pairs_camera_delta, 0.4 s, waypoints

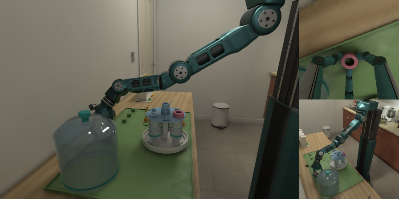R -210 171 790, -8 95 30, 89 -6 44, 41, tips 0 -27 153, 26 15 153, -25 15 152. Base. Camera 421, -1 -96 -30

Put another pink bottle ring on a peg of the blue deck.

position x=+0 y=-15 z=-5 grip=-17 thumb thumb_x=+0 thumb_y=+8 thumb_z=-3 index index_x=-11 index_y=-6 index_z=-4 middle middle_x=+11 middle_y=-6 middle_z=-4 | base forward=+0 left=+0 turn_left=+0.0
